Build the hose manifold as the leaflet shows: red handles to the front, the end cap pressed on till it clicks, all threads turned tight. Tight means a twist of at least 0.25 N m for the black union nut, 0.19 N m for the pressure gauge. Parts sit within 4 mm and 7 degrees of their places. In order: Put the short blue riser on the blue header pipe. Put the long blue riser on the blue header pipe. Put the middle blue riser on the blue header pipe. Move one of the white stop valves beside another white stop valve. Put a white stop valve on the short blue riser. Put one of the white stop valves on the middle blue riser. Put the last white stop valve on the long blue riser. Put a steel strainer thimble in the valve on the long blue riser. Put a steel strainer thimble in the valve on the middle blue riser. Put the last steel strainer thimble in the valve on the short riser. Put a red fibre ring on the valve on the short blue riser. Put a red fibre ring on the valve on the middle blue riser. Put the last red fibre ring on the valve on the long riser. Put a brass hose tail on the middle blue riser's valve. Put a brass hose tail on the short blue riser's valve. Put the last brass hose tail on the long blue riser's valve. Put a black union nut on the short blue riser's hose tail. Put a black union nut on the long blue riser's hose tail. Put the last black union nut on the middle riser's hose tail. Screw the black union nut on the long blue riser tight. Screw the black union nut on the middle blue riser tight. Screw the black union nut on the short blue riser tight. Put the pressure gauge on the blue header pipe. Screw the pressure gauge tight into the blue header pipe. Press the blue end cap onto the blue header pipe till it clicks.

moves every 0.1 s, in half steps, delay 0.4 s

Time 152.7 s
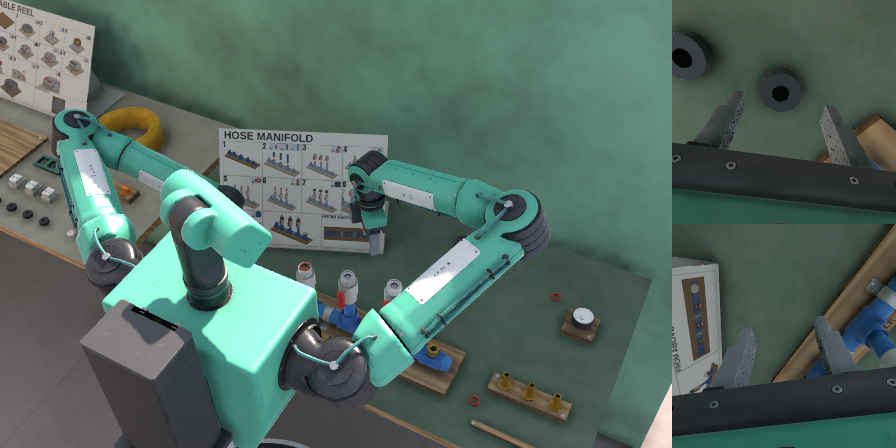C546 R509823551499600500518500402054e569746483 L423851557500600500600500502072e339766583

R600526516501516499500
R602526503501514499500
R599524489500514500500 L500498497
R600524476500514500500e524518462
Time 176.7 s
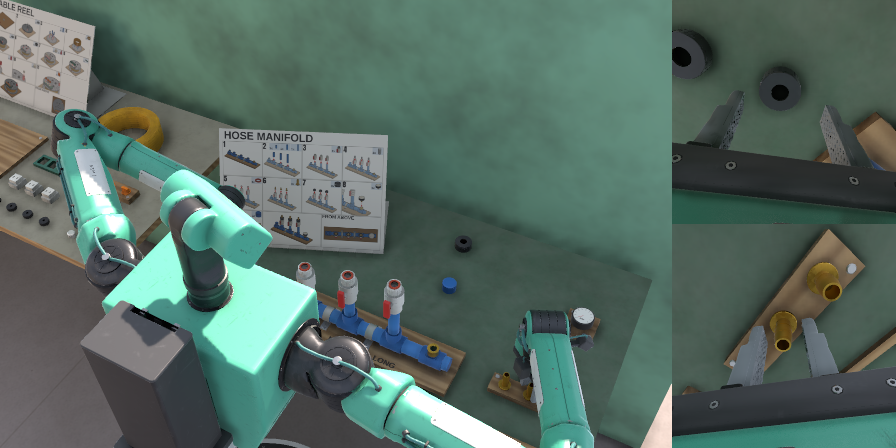C546 R585853468500600500533500405015e573784377 L423851556500600500600500502072e340766583

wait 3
R497468503
R493436510
R482422530
R470424555
R459434578
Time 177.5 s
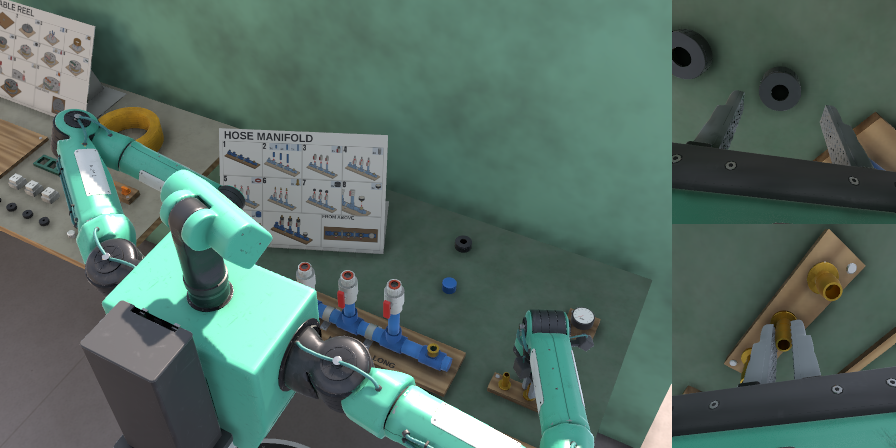C546 R585850468500600500533500405014e574784377 L423851556500600500600500502072e340766583

R453446589
R452458590
R450462592e534452602
R449464590
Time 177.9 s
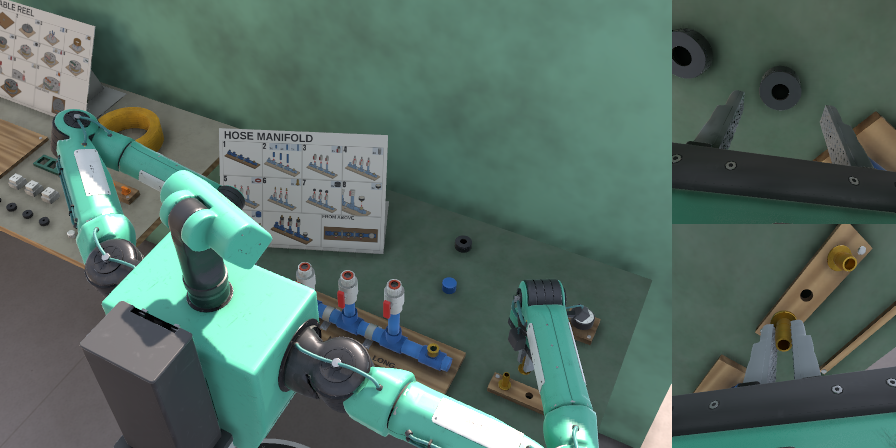C546 R579835479500600500533500406014e579780387 L423851556500600501600500502072e340766583

R449460590
R439462586
R430462578
R418460562e498458592
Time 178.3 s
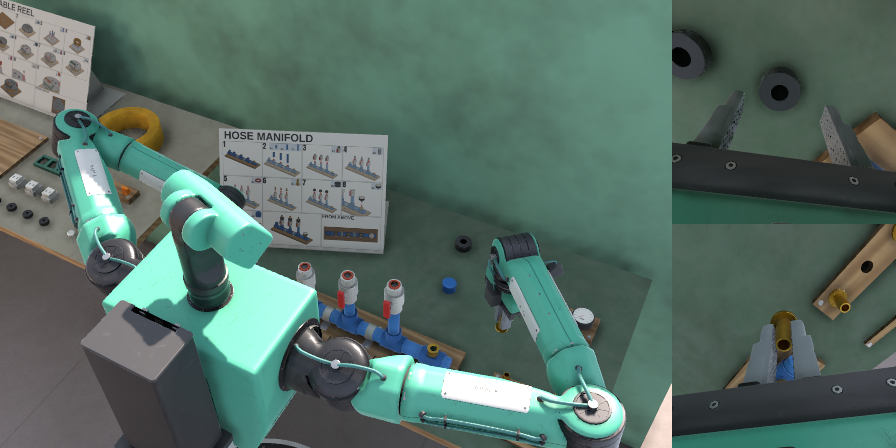C546 R569826499500600499533500405014e587770409 L423851556500600501600500502072e340766583

R409458545e493458581
R401458525e490460569
R395460508e488464559
R394462495e486466557
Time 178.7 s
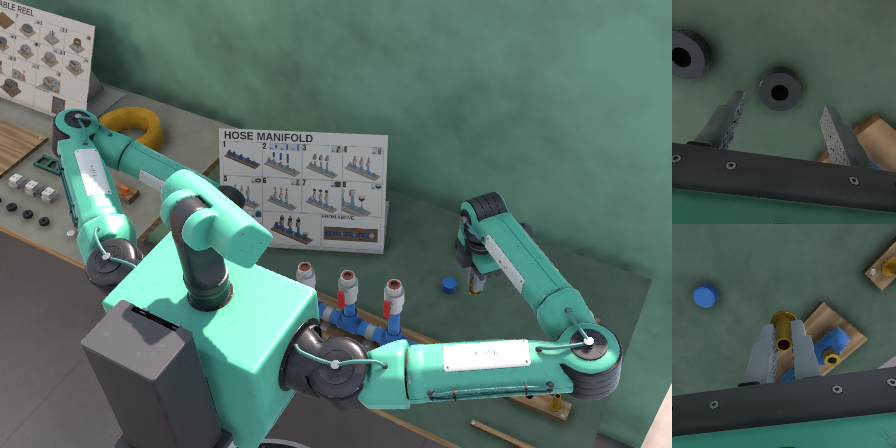C546 R555818516500600499533499406014e588761430 L423851557500600500600500502072e340766583

R394464490e483466557
R393464485e477456556
R395464486
R398466486
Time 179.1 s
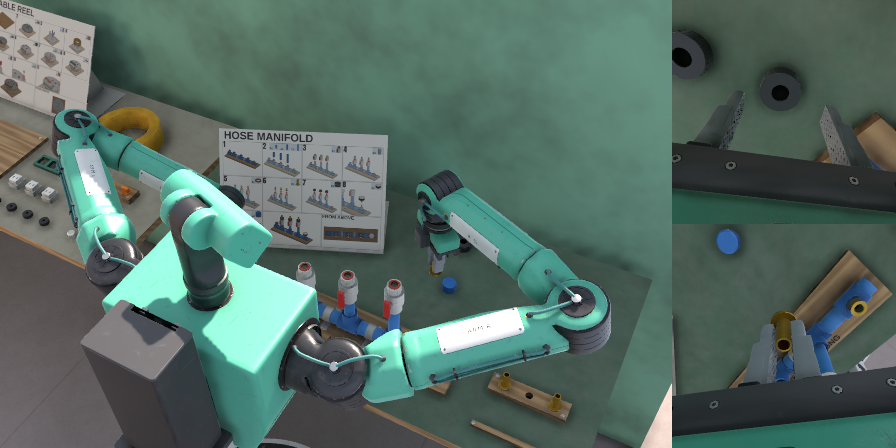C546 R533810520500600500533500406014e586753444 L423851557500600500600500502072e340766583

R405468487
R419474490
R438478491e470468538
R466488494
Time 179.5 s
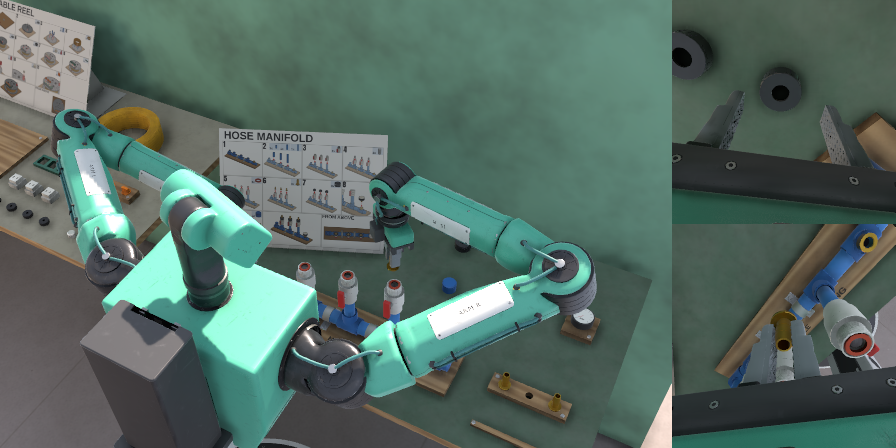C546 R510802517501600500533500406014e580743457 L423851557500600500600500502072e340766583

hold
hold
hold
R500498497
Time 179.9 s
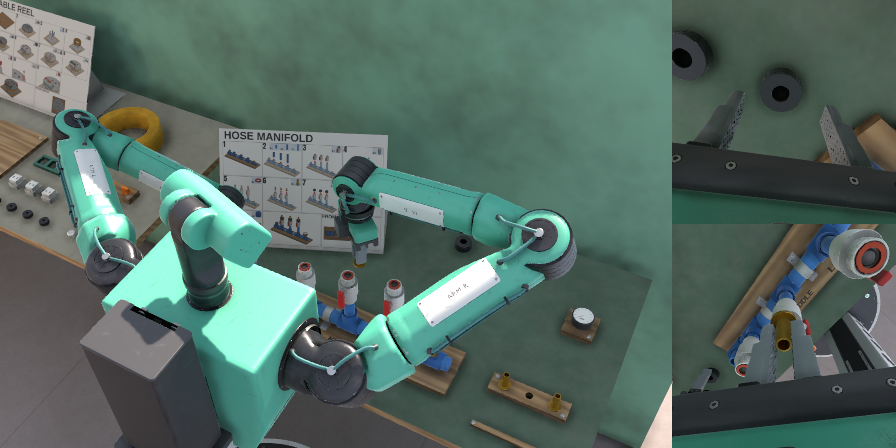C546 R496798516501600500533500406014e574736466 L423851557500600500600500502072e340766583

hold
hold
R500498497
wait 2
R487504493
